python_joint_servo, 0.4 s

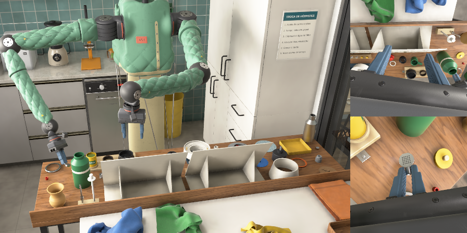R joints 80 83 -135 109 7 -9 28, 532 -560 875, 52 26 -81, 80 -48 36, 12. L joints 76 -3 -67 57 65 -101 39, 919 -211 1232, 0 0 -100, -27 -96 0, 64. Torso joints 934. Base. Camera 2303 -351 2081, -85 20 -48, 23 97 1
right.servo_j([1.404, 1.456, -2.360, 1.909, 0.115, -0.155, 0.488])
right.gripper.move(0.012)
left.servo_j([1.328, -0.049, -1.175, 1.002, 1.139, -1.759, 0.688])
left.gripper.move(0.064)
torso.move(0.934)
base.move(0.000, 0.000, 0.000)

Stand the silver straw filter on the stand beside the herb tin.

right.servo_j([1.333, 1.513, -2.241, 2.107, 0.213, -0.411, -0.296])
right.gripper.move(0.007)
left.servo_j([1.328, -0.050, -1.175, 1.001, 1.139, -1.759, 0.687])
